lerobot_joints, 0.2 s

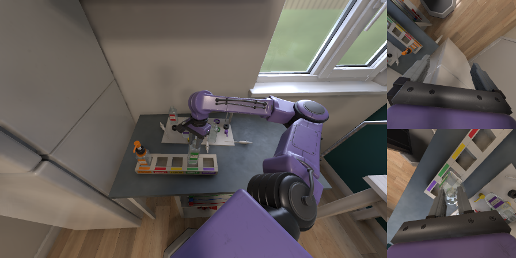R joints 117 80 70 127 -44 -105 157, 392 -275 186, -2 14 -99, 98 22 1, 27. L joints 170 39 49 86 27 -152 100, 380 250 533, 0 0 -100, 0 100 0, 94. Torso joints 716. Base. Head -38 46. Camera 114 -49 653, 55 -43 -72, -61 -79 0
{"right_j1.pos": 116.6, "right_j2.pos": 79.9, "right_j3.pos": 69.6, "right_j4.pos": 127.2, "right_j5.pos": -43.6, "right_j6.pos": -105.1, "right_j7.pos": 157.1, "right_grip.pos": 29, "left_j1.pos": 169.8, "left_j2.pos": 39.1, "left_j3.pos": 49.5, "left_j4.pos": 85.9, "left_j5.pos": 26.9, "left_j6.pos": -151.6, "left_j7.pos": 99.7, "left_grip.pos": 100, "t1.pos": 716.1, "forward.pos": 0.0, "left.pos": 0.0, "turn_left.pos": 0.0, "pan.pos": -37.9, "tilt.pos": 46.1}

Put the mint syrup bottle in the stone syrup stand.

{"right_j1.pos": 115.7, "right_j2.pos": 80.3, "right_j3.pos": 68.7, "right_j4.pos": 127.5, "right_j5.pos": -45.4, "right_j6.pos": -103.2, "right_j7.pos": 157.3, "right_grip.pos": 24, "left_j1.pos": 169.8, "left_j2.pos": 39.1, "left_j3.pos": 49.5, "left_j4.pos": 85.9, "left_j5.pos": 26.9, "left_j6.pos": -151.6, "left_j7.pos": 99.7, "left_grip.pos": 100, "t1.pos": 716.1, "forward.pos": 0.0, "left.pos": 0.0, "turn_left.pos": 0.0, "pan.pos": -37.8, "tilt.pos": 46.1}
